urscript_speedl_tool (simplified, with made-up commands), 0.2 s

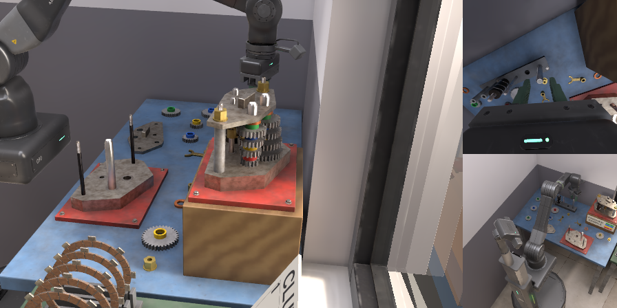R 74 409 1093, 0 100 0, -45 0 -89, 40. Base. Camera 566, 1 44 90, 100 -3 0

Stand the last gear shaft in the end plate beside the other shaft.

speedl(in_tool([-0.004, -0.003, 0.079, 0.00, 0.00, 0.00]), a=5)
rq_move(163)
set_base([0.000, 0.000, 0.00])
